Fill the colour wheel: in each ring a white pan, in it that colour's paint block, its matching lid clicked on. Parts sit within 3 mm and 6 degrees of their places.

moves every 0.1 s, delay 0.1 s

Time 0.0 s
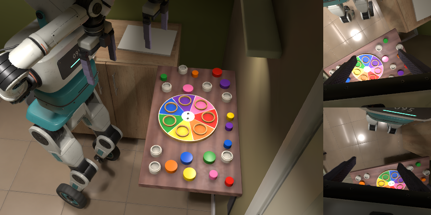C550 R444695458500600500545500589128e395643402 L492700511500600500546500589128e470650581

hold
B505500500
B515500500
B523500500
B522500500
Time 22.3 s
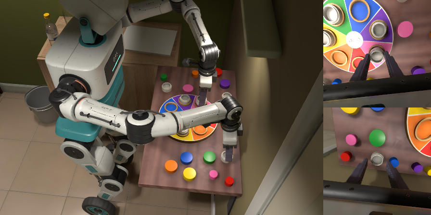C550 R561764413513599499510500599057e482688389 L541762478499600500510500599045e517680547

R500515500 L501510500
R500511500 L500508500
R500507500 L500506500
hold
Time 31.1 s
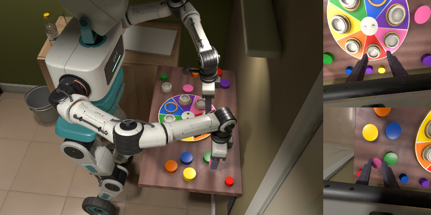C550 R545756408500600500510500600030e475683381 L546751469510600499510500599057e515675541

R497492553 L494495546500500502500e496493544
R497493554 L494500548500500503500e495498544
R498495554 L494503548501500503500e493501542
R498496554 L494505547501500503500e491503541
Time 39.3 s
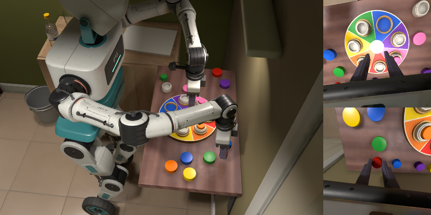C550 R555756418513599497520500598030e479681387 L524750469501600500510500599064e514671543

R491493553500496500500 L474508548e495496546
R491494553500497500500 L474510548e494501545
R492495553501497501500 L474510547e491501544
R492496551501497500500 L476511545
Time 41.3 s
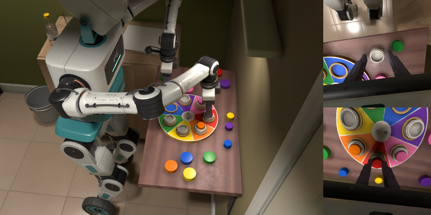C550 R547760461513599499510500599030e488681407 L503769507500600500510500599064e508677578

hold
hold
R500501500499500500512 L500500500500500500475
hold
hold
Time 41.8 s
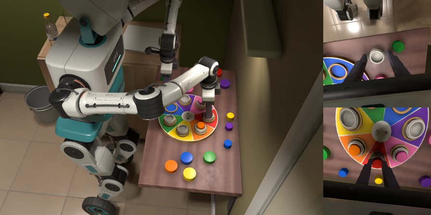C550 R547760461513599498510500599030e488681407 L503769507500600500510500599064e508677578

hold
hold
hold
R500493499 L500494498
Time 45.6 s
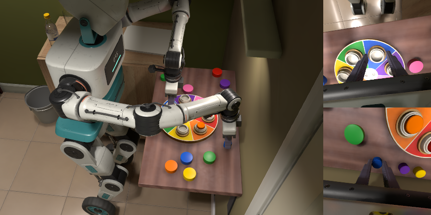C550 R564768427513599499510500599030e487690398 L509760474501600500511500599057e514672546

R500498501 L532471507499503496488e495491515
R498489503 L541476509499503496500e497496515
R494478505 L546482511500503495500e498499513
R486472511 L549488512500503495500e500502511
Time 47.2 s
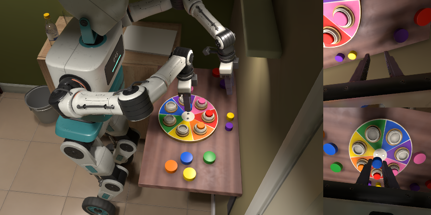C550 R518748465513599498510500599030e479667399 L574753489523597494527500596045e516680555

R469508526
R478511519e504496514
R486511512
R493507505
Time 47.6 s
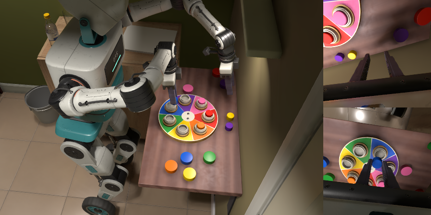C550 R508753474513599498510500599030e481666404 L574753489524597494527500596045e516680555

R498503501
hold
hold
R500506501
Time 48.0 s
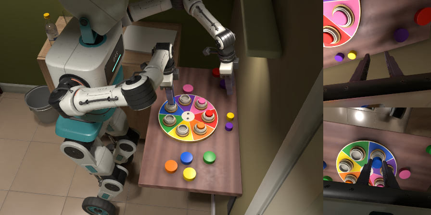C550 R507753474513599499510500599030e481666404 L574753489524597494527500596045e516680555

R499512501
R499513501 L500501500
R500511500
R500509500
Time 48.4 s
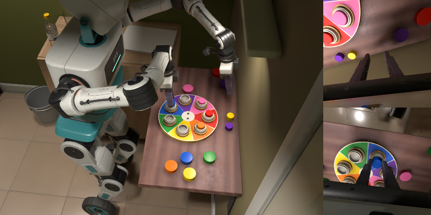C550 R507758474513599499510500599030e482668405 L574754489524597494527500596045e516680555

R500507500500500500512
hold
hold
hold
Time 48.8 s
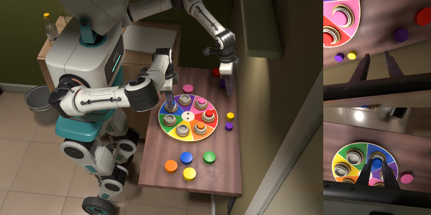C550 R507760474513599499510500599041e483669405 L574754489524597494527500596045e516680555

R500498500 L500500499
R501488498 L499500495
R504478495500500499500 L499500490
R513475484 L498501485
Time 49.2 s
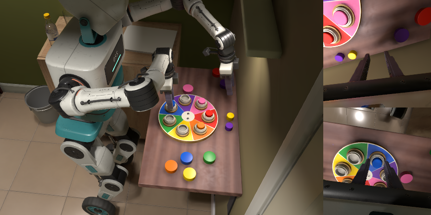C550 R508755473513599499510500599042e481667404 L573754486524597494527500596045e517680553

R522477473500500499507 L498502481
R529484465500500498500 L498502479
R532491461e489502477 L498501479
R533496460499500498500 L498501479
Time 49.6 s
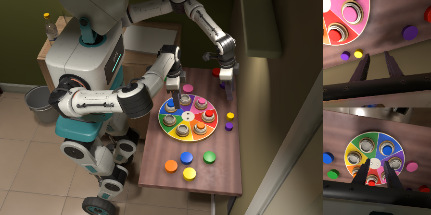C550 R520748459515599499510500599042e477667393 L572754478524597494527500596045e517682546

R533497460 L498502478e500501480
R533499459499500498500 L498502478e499499480
R534501459500500498500 L498502479
R533502460500500498500 L498503479
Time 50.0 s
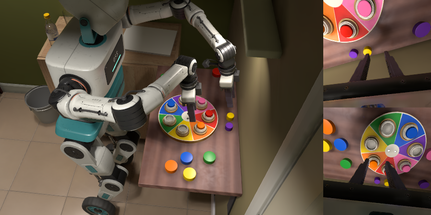C550 R532747444518598498510500600049e474671385 L572755470523597494527500596045e517682537

R533503460499500497500 L498503479
R533503460 L498502479
R533504460500500498500 L498503479
R533505460500500498500 L498504479
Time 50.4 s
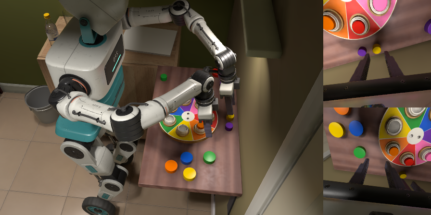C550 R547749426520598498510500600049e474677382 L571756460523597494527500596045e516685528

R533505460499500497500 L498504480
R532505463 L498504481
R528506467499501498500 L498505483
R522507475499501498500 L499505487
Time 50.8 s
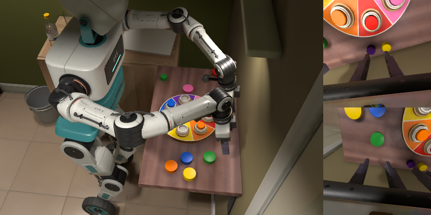C550 R562752407522597498510500599049e477683383 L570758451523597494527500596045e515688519

R515506482499500498500 L499505492
R508504492 L499503496
R503501498500500499500
hold
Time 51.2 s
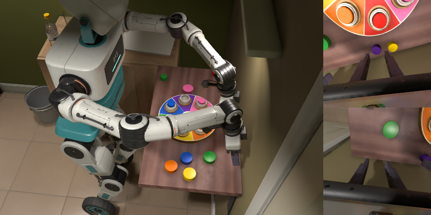C550 R566754403524597497510500599049e478685384 L569760449524597494527500596045e514689517

hold
L499507501
L498514501e501503502
Re499496501 L499516501e500503501
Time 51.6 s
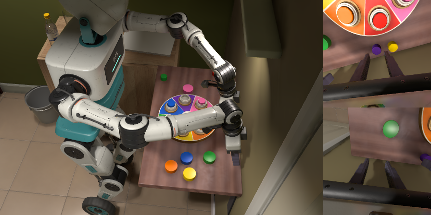C550 R566753403524597498510500599049e478685383 L569762449524597494527500596045e514690517

L500512500
L499509500
L500506500
L500504500
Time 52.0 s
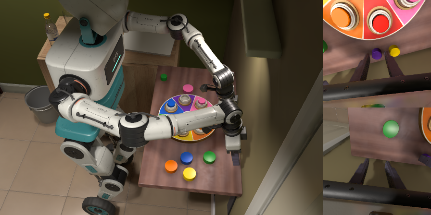C550 R566753403524597497510500599049e478684384 L569767449524597494527500596045e515691517

L500501500
L500500500
L500499500500500500480
L500500500
hold
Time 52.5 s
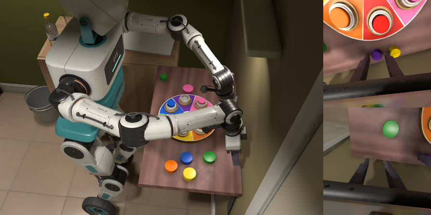C550 R566753403524597497510500599049e478684384 L569767449524597494527500596045e515691517

hold
hold
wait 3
R500500501 L500498500
R501499507 L498487501500500500492
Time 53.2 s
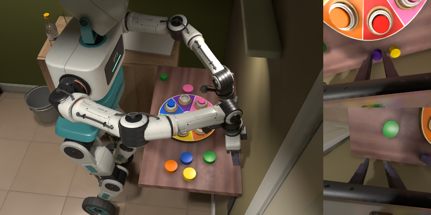C550 R566753403524597498510500599049e478684384 L569767449524597494527500596031e515691517

R502498515 L495475504500499500500
R502498523 L487467510500497500500
R502498528 L478464517500496500500
R502498531 L469469525500496500500e500467536
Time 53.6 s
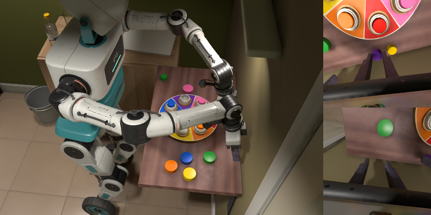C550 R567753410524597498510500599049e480683388 L565756452524597494524500597031e515682525

R503497532 L462478530500496501500e498470540
R503498532 L458488533500496501500e497476540
R503498532 L456495534501496501500e496482538
R503499532 L456500534501496501500e494485535
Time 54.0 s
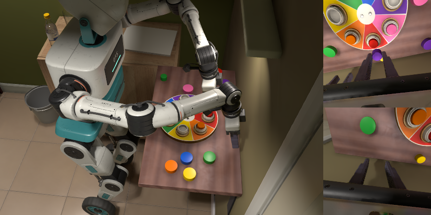C550 R568752426524597497510500599049e484682396 L546748467525597495518500598031e514671543

R503500532 L457504533501496502500e493488532
R503501530 L459508532501496502500
R503502527 L463510528500497501500
R502503520 L472511521500497501500
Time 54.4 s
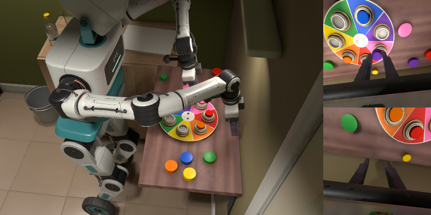C550 R569752438524597497510500599049e487683405 L530750479525597497513500599031e511667555

R501504513 L481510515501497501500
R501503506 L491507507
L497503502
hold
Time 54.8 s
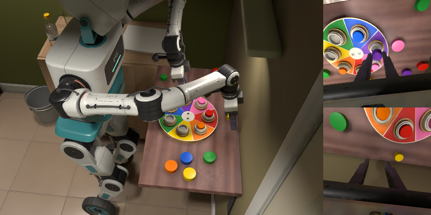C550 R570753443524597497510500599049e488683407 L523753484524597498510500599031e511667558

hold
L500506499
L500512499
R500501500 L500513500
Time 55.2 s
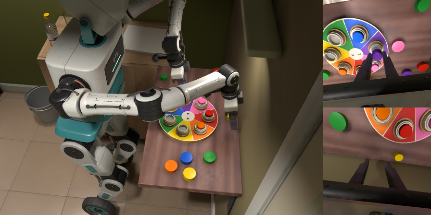C550 R570753443524597498510500599049e488683407 L523755484524597498510499599031e511668557

L499511500e502502498
L499509500e501501498
L500507500500500500512e501501499
hold
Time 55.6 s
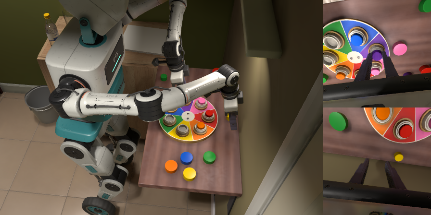C550 R570754443524597498510500599049e488683407 L523760484524597498510500599031e512670556

hold
hold
R500500501 L500498500
R501501508 L501488501
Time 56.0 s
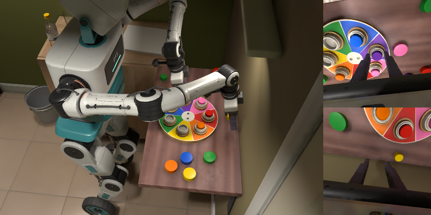C550 R570754443524597498510500599049e488683407 L523760484524597498510500599043e512669556

R502503517 L505478503500500501500
R502504526 L517475510500500502500
R503506530 L530479517500500502524
R504508531 L539488523500500503500
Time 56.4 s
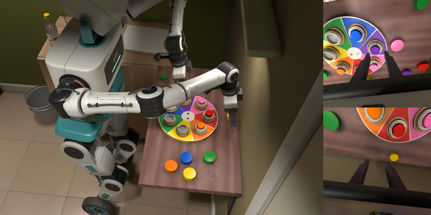C550 R570755451524597498510500599049e490685415 L528751487522597498510500599043e510668563

R504509528500500499500 L544498526500500503500
R503509521 L546505526500500502500e500511515
R502509513 L545508526501500502500
R501505506 L544510526501500502500
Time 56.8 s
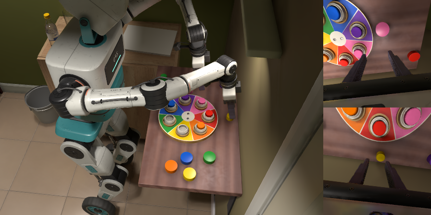C550 R572759462524597498510500599049e492688424 L547751498518598498510500599067e510673570

R500502501 L544512525501500502500
L541513524500500502500
L537513521500500501500
R500500500 L528513517501500501500
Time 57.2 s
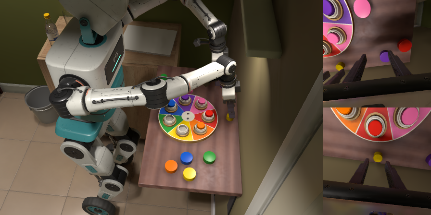C550 R572760462525597498510500599049e492689423 L565756509513599498510501599067e513681570

L519511511
L510506505
hold
hold
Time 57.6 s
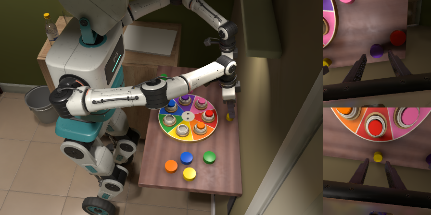C550 R572760462525597498510500599049e492689424 L572760513513599499511500599067e514683569

hold
R499507501
R498514502
R499516501
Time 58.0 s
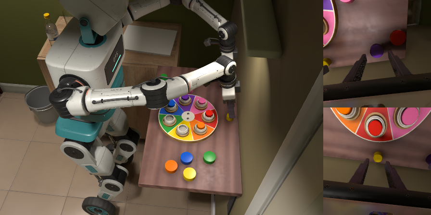C550 R571763463525597498510500599049e492690423 L572760513513599499511500599067e514683569

R500513500
R500509500
R500506500
hold
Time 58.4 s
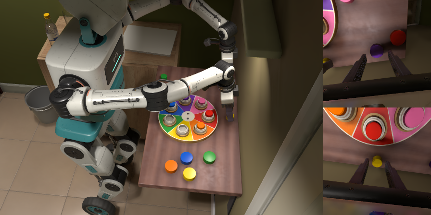C550 R571767463525597498510500599049e492692423 L572760513513599499511500599067e514683569

hold
R500500501500500500475
hold
R500500500
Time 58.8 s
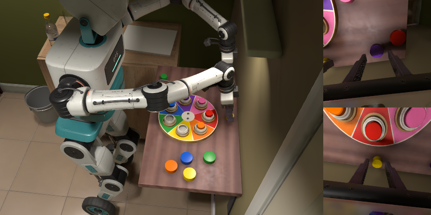C550 R571767463525597498510500599049e492692424 L572760513513599499511500599067e514683569

hold
hold
hold
R500498500500500500492
R498487499
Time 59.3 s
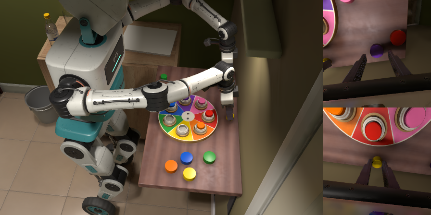C550 R571767463524597498510500599030e492692424 L572760513513599499511500599067e514683569

R494475498
R485467494
R475465490
R464470485e485467463
